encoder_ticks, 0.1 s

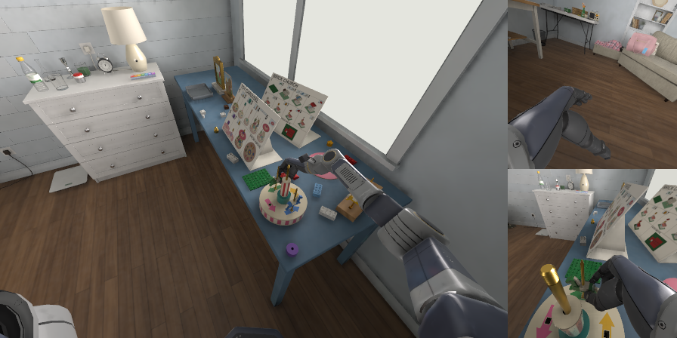R joints 19 62 -68 32 104 -49 -23, 670 -76 861, -19 52 -83, 93 38 3, 4, tips 15 33 124, 16 61 125, 7 45 63, -10 43 56, -22 42 51. L joints -42 -38 2 67 -28 -84 -134, 45 438 629, 37 67 -65, 87 -49 0, 96, tips 15 12 123, 21 -106 124, 4 -106 125, -13 -107 122, -28 -104 102. Torso joints 606. Base. Head 3 45. Camera 114 5 1470, 71 4 -71, 5 -100 0
2264,2752,1278,2415,3228,1493,1790,4,15,33,124,16,61,125,7,45,63,-10,43,56,-22,42,51,1569,1621,2065,2816,1728,1088,527,96,15,12,123,21,-106,124,4,-106,125,-13,-107,122,-28,-104,102,606,0,0,2048,2083,2559

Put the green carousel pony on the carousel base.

2265,2752,1278,2415,3228,1493,1790,7,15,31,124,16,63,125,7,44,64,-10,43,56,-21,42,51,1569,1621,2065,2816,1728,1089,527,96,15,12,123,21,-106,124,4,-106,125,-13,-107,122,-28,-104,102,606,0,0,2048,2083,2559
